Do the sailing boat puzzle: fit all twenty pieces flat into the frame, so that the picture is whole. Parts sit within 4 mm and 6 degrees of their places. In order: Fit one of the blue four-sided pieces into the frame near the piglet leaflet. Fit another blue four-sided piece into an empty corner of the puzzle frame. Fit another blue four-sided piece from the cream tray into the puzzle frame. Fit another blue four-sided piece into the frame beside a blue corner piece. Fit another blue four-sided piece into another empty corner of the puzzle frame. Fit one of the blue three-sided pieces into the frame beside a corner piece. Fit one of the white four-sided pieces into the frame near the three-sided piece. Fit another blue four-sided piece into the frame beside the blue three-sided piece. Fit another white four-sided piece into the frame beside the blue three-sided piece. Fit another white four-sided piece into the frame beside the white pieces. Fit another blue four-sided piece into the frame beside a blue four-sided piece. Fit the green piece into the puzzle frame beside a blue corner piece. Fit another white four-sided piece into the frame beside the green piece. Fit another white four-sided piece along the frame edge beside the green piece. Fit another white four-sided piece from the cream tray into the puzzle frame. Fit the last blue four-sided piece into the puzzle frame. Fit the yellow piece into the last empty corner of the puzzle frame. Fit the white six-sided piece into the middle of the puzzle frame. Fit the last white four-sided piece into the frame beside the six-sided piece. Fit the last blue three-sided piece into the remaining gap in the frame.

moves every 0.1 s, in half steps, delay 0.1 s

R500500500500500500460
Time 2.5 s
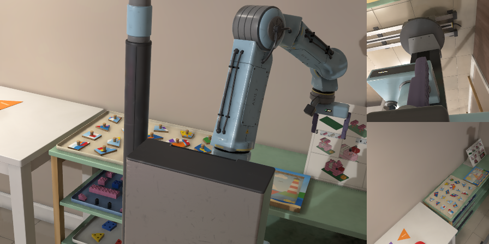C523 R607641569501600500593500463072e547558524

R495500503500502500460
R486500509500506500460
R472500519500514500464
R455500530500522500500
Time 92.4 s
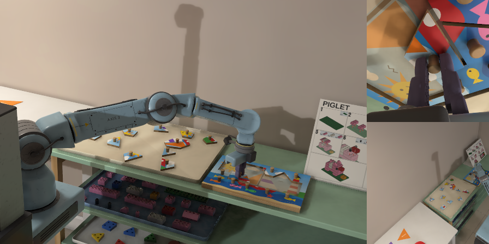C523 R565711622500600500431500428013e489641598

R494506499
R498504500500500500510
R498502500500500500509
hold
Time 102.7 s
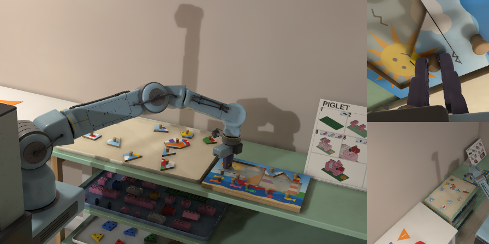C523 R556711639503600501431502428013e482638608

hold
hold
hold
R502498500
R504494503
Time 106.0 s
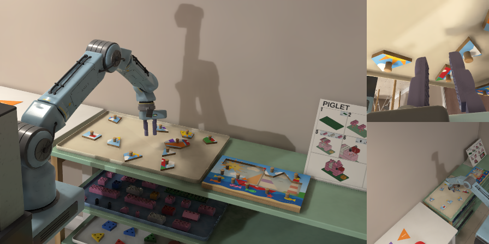C523 R477703682516595472586501551023e438613634

R471500566495432495500
R467500571495434493500
R462500580497432493500
R460500586497430493500
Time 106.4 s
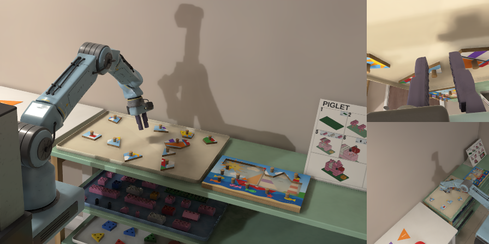C523 R470703698533592480549501587023e430618640

R457500593500430492500
R450500596502432492500
R441500600502432492500
R436500604502432492500
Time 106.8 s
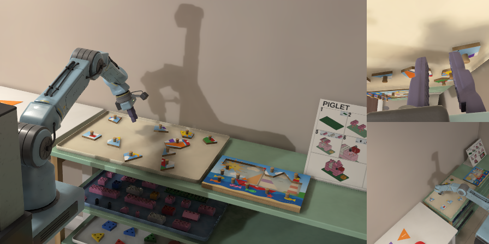C523 R460703718544590500498500600023e422627645

R434500597504436493500
R438500586505444495500
R448504567505458497500
R462510549503470496500
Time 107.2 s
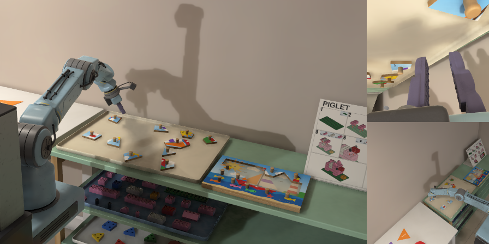C523 R446703738543587522454500589023e416638649

R478512528502482498500
R489514512502492500500
R499508504
hold
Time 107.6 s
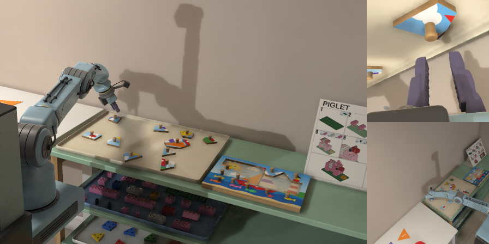C523 R441705744542587528444500583023e414644650

hold
hold
R497510495
R493520493
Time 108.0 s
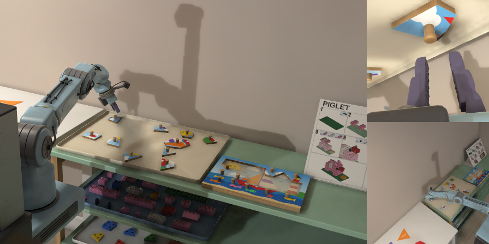C523 R441706743541587528444500583023e414643650

R493528495
R496528497
R498522500
R500512500
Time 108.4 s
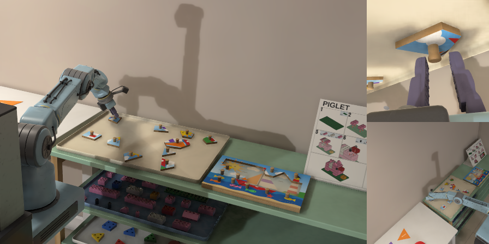C523 R440712743542587528444500583023e414645650

R500506500
hold
hold
R500500500500500500487
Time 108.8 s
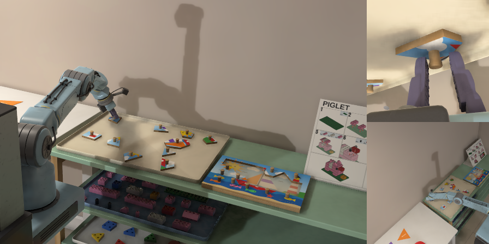C523 R440712743541587528444500583023e414645650

hold
hold
hold
R500492500
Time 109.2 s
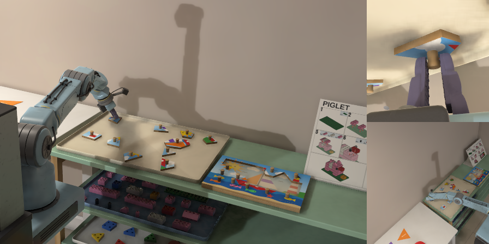C523 R440712743541587528444500583013e414645650

R500480500500500500496
R500466500
R500456500
R500458500
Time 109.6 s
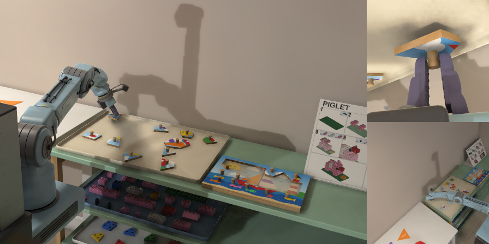C523 R440706743542586528444500583013e414641650

R500470500
R500484500
R500492500
hold
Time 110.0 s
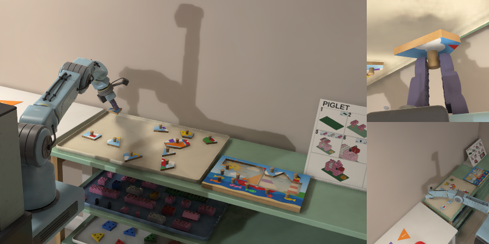C523 R440701743541587528444500583013e414638649

hold
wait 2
B500497500
B500488500
B500476500
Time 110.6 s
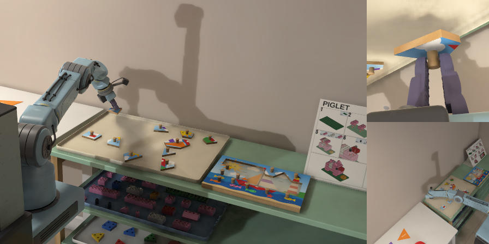C523 R441701742542587528444500583013e415638648

B500464500
B500455500
B500447500
B500443500
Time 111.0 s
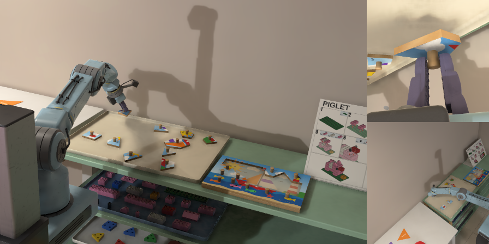C523 R457701736542587528444500583013e433638641

B500440500
B499439500
B499441500
B500448500
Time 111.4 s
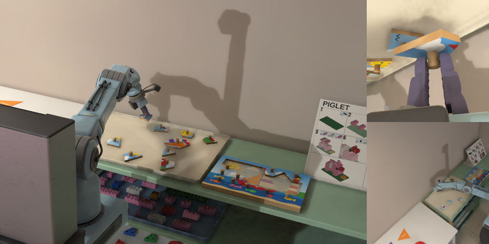C523 R482701726541587528444500583013e458638631

B500455500
B500463500
B500474500
B500486500
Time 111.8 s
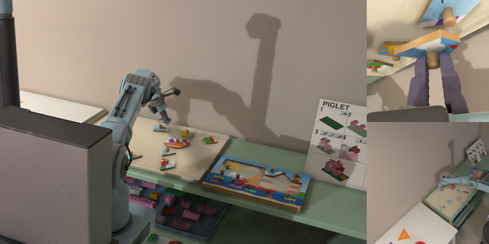C523 R499701719541587528444500583013e473638625

hold
hold
hold
hold
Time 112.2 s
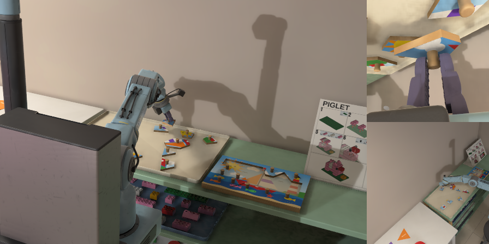C523 R501701718541587528444500583013e474638625

hold
R509498494500504500500
R522496484500510500500
R540494471500518500500
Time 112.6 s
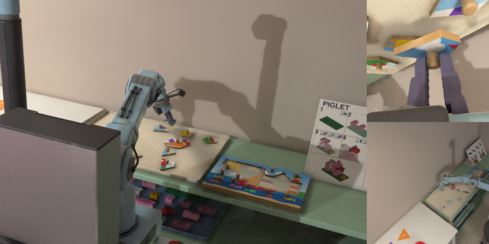C523 R504701716543587526449500586013e475636624

R559496459500526500500
R577500442500534500500
R590500428500542500500
R596500419500548500500
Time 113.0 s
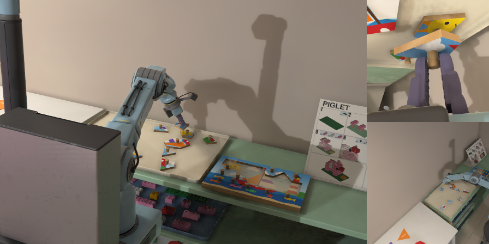C523 R519701704548587515471499596013e482628621

R594500419498548500500
R592500416498548500500
R588500418500548500500
R586498417500548500500
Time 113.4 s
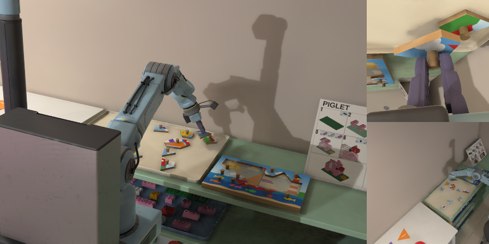C523 R542700684550587495512499599013e491622617

R579500420500548500500
R575500419500548500500
R571500422498546500500
R569500420498548502500
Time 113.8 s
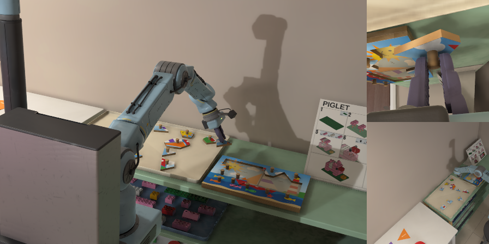C523 R557701668545587479543499590013e500621613

R566500425500548500500
R562500427500548500500
R559500428500548500500
R554500433500546500500
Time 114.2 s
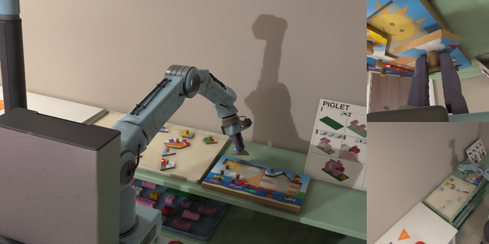C523 R570701651534587465573499569013e509623609

R551500437500544500500
R542504451500538500500
R532508462498530500500
R522512474498520500500
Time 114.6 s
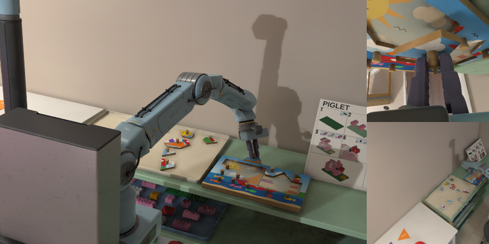C523 R580702640523587456590499544013e517628606

R513512484500512500500
hold
hold
hold
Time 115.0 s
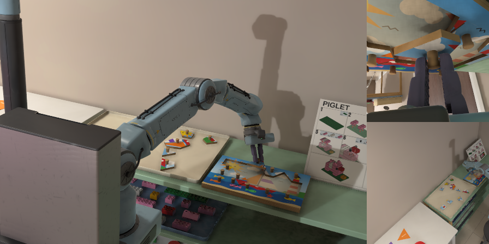C523 R582703638520587455592499539013e519630605

R500500500
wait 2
R498500502
hold
R500500500
hold
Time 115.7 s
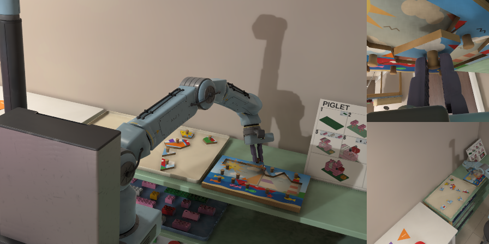C523 R581703638520587455592499540013e519629605

R500502500
R502510500
R504518501
R502522498
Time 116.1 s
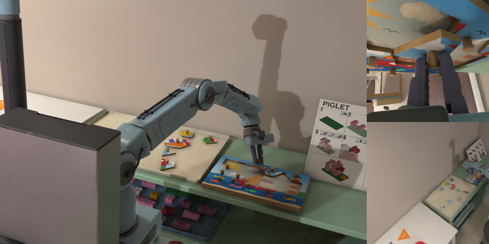C523 R582705638520587455592499540013e520631605

R500520500
R500516500
R500512500
R504510503
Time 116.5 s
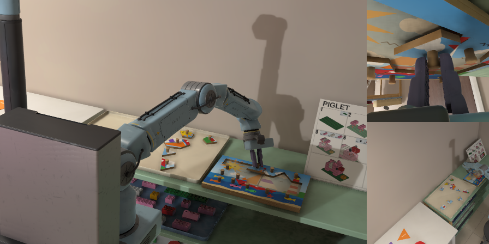C523 R582709638520587455592499540013e520633606

R507508504
R506508501
R502506500500500500510
R500502502500500500509
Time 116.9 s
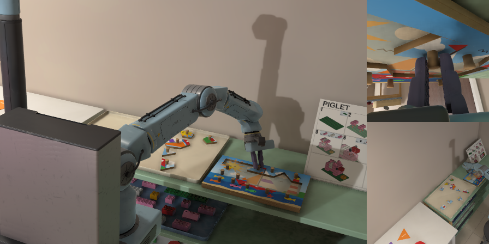C523 R583710638520587455592499540015e521636606

hold
R500500500
hold
R498498498
R496494497
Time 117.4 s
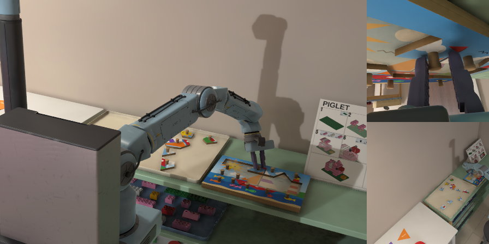C523 R583711638520587455592499540022e521636606

R496486499
R498480502500502500500
R494474499500506500500
R486470497500512500500
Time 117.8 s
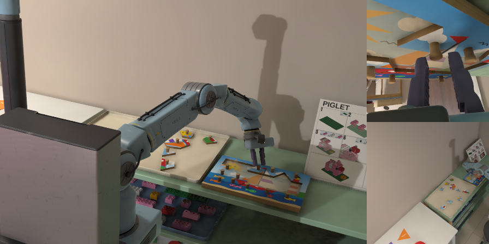C523 R581706638519587454593499537022e520633605

R472474498500526500500
R457486500498538500500
R444494503498550500500
R431498507500560500500
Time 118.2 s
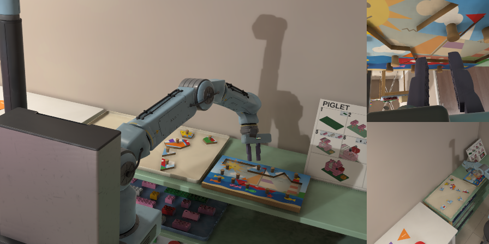C523 R573703638506587451599499511022e518631606

R426500514500566500500
R424500522498568502500
R424500532498568502500
R427500536500568502500
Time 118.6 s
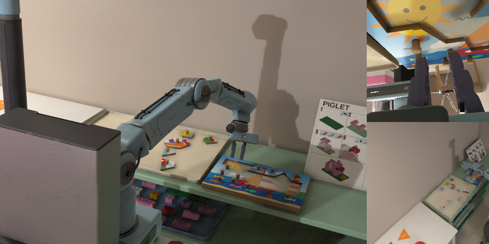C523 R554703644479587455589499455022e515631608

R430500545500570500500
R436500553500570500500
R442500558500568502500
R447500561500568502500
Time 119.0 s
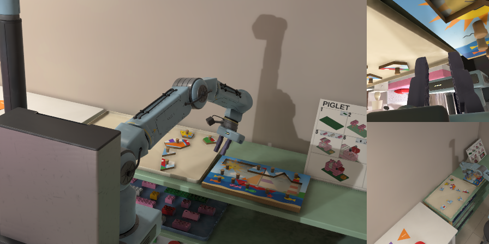C523 R542703654461587470560499420022e513632610

R454500568500568500500
R462500570500568500500
R469500573500570500500
R477500573502568500500
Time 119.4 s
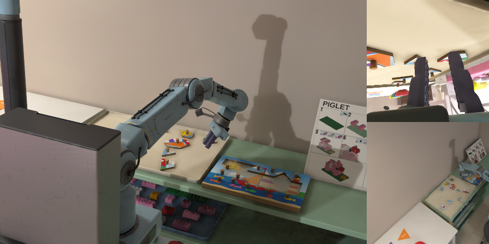C523 R533703669451587494511499401022e510633612

R487500575502568500500
R495500575500568500500
R502502574500568498500
R509502569500568498500
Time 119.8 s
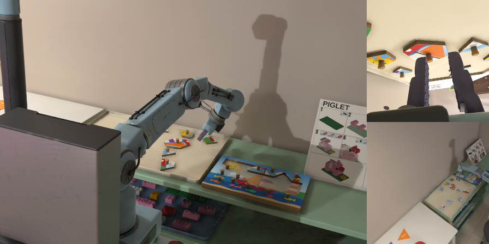C523 R531703685454587519460499408022e507635614

R517500567500570498500
R524500562500570498500
R530500555502570498500
R535502550502570498500
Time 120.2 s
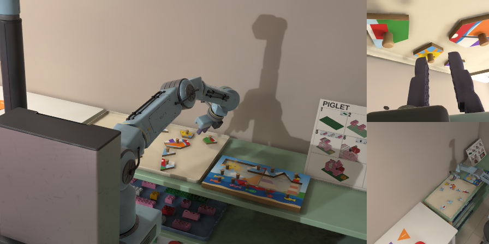C523 R536703700472586542416499446022e503636616

R537502540500564498500
R535502531500556498500
R529504520500544498500
R524508515500532498500
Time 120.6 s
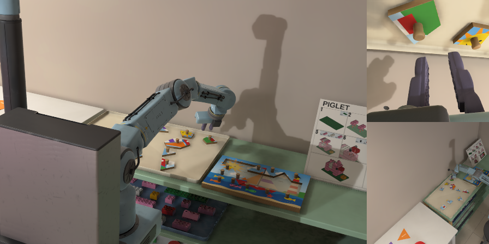C523 R542703706489587549402499479022e500639618

R513512509500518498500
R508514502500508498500
R504508499
hold
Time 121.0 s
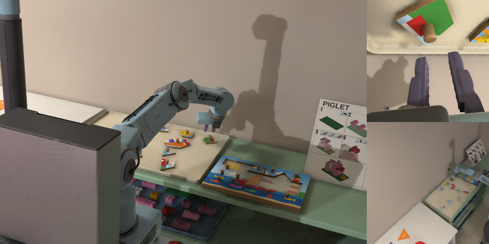C523 R544705707494586550401500488022e499640619

hold
R500500500
R500502500
R501510496
R502518490
R502524492
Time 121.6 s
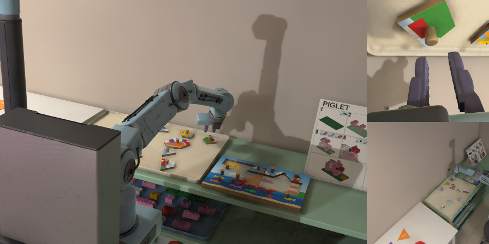C523 R544707706494586550401500488022e499640619

R500528498
R500524500
R500512500
hold
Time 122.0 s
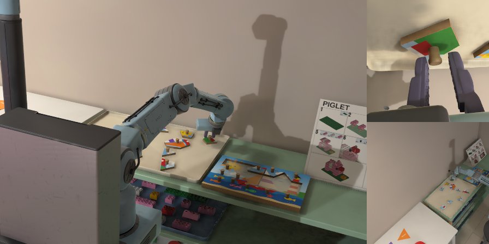C523 R544712706494586550401500488022e500643619

R500504500
R500502500500500500488
hold
hold
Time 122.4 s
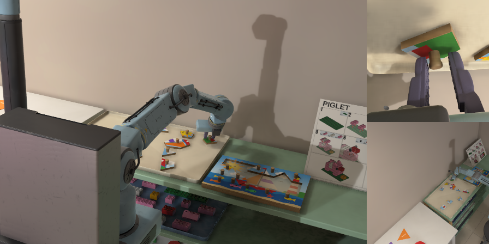C523 R544712706494586550401500488020e500643619

hold
R500498500
R500488500
R500476498500500500497
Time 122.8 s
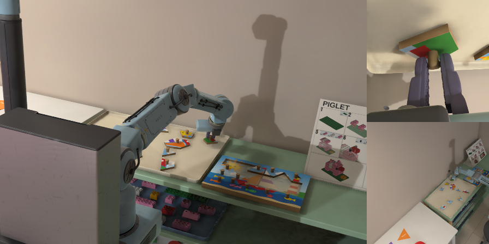C523 R544712706494586550401500488013e500642619

R500462498500500500497
R503454496500498500506
R509458485500496500500
R518470473500494500500
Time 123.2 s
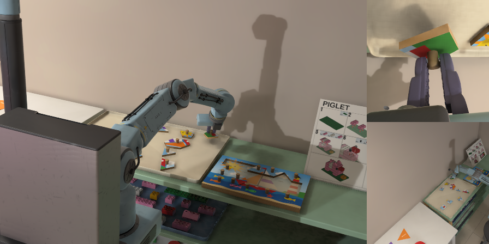C523 R545703705494586550401500487013e499636618

R527484458500490502500
R536494444500484502500
R544500431500482500500
R547500428498482500500
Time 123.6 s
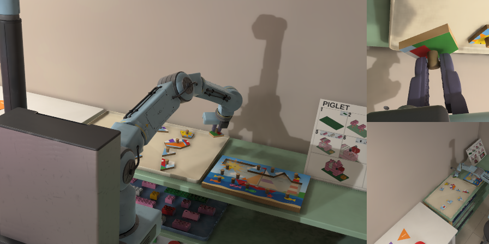C523 R552701694489586549403500478013e505628613

R547500426498482500500
R550500422500480500500
R550498422500480502500
R550500424500482502500
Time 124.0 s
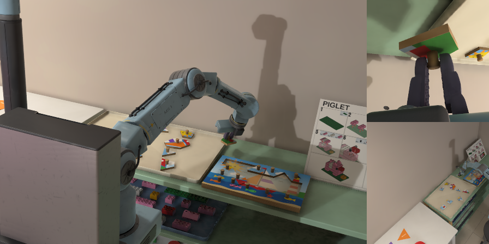C523 R563700677482587547407500464013e515623605

R551500420500482500500
R551500418500480500500
R550502422500480500500
R550500422500482500500
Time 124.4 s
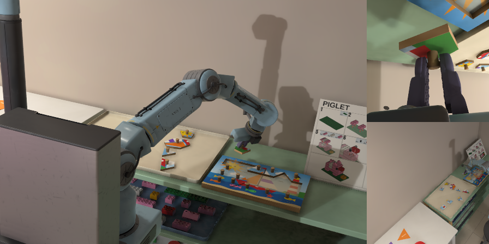C523 R574701659475587543413500451013e526621597

R553498419498482500500
R553500417498482500500
R551502420500482502500
R553500419500480500500
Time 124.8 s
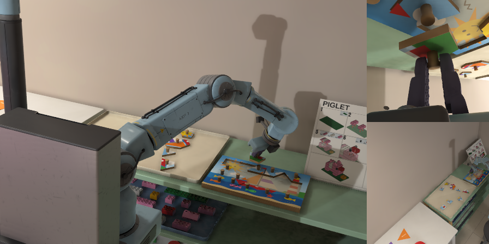C523 R585701641470587539421499439013e536623587

R555500417500480500500
R553500419500482500500
R553502417500482500500
R553500421500482500500
